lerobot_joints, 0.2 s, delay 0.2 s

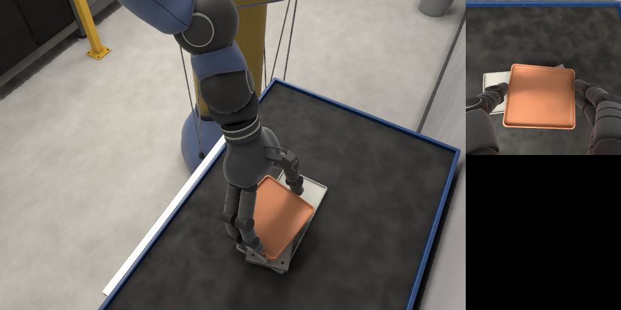R joints -56 146 46 106 -40 4 -146, 880 -161 66, 38 21 -90, 58 -81 5, 123, tips 0 -76 176, 15 66 179, -15 72 178. Torso joints 680. Camera 1175 -306 697, -57 14 -81, 25 97 -1
{"j1.pos": -55.8, "j2.pos": 146.3, "j3.pos": 45.8, "j4.pos": 105.6, "j5.pos": -39.8, "j6.pos": 4.1, "j7.pos": -145.6, "grip.pos": 81, "thumb_x.pos": 0.0, "thumb_y.pos": -76.5, "thumb_z.pos": 176.4, "index_x.pos": 15.2, "index_y.pos": 66.2, "index_z.pos": 178.6, "middle_x.pos": -15.2, "middle_y.pos": 72.0, "middle_z.pos": 177.6, "t1.pos": 680.5}

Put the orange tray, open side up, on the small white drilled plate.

{"j1.pos": -56.2, "j2.pos": 146.4, "j3.pos": 46.3, "j4.pos": 105.4, "j5.pos": -40.4, "j6.pos": 3.9, "j7.pos": -145.5, "grip.pos": 69, "thumb_x.pos": 0.0, "thumb_y.pos": -65.9, "thumb_z.pos": 177.9, "index_x.pos": 15.2, "index_y.pos": 59.7, "index_z.pos": 179.2, "middle_x.pos": -15.2, "middle_y.pos": 59.9, "middle_z.pos": 179.6, "t1.pos": 680.5}
